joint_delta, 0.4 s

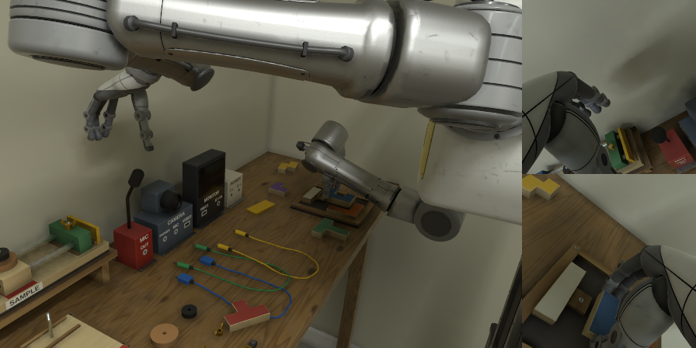R joints -4 6 7 109 -31 -102 79, 395 -483 54, 0 0 -100, -7 -100 0, 54, tips 13 14 134, 26 84 136, 7 84 135, -11 46 60. L joints 87 49 -89 113 51 -71 93, 679 81 329, 0 0 -100, -100 0 0, 104, tips 9 10 133, 25 -112 135, 6 -113 135, -11 -113 131. Torso joints 931. Base. Camera 107 721 621, 37 -84 -40, -91 -42 6

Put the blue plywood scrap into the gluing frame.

R500501500497502503499485t500522497i500490499m500490498r500499501 L500500500499500500500500 B500500500
